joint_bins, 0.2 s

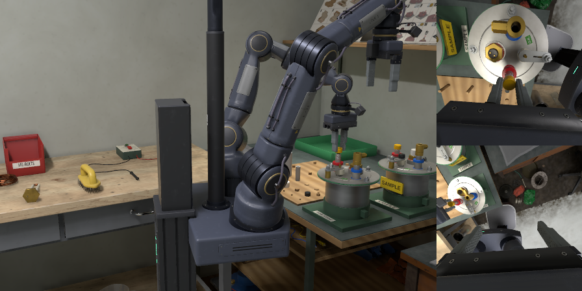R joints -18 17 16 59 -23 114 25, 413 -162 495, 0 0 -100, 0 -100 0, 110. L joints -24 23 -4 98 -19 67 -46, 435 120 241, 0 0 -100, -97 -25 0, 24. Torso joints 566. Base. Camera -293 -1360 655, 19 95 -25, 98 -20 -1

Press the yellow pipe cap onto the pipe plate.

128 128 128 128 128 128 128 255 129 128 128 129 128 126 128 0 128 128 128 128
